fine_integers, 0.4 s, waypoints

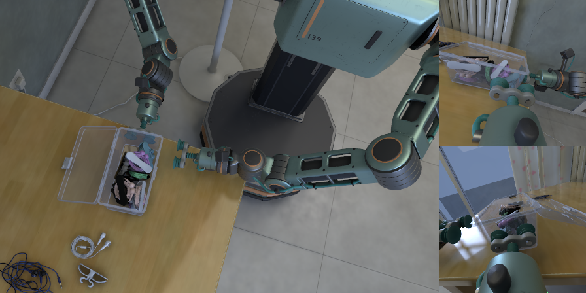R 443 -399 46, 99 10 -7, 10 -99 1, 0. L 460 -296 72, 10 -98 -17, -99 -11 0, 40. Camera 828 -226 1075, -39 3 -92, -27 95 14
44345,-39863,4594,-22501,-1303,-20964,0,45957,-29603,7181,14175,-12776,11959,4000

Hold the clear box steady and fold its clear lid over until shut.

44333,-39977,4378,-22499,-1371,-20900,0,45534,-33943,4939,13505,-12188,12395,0
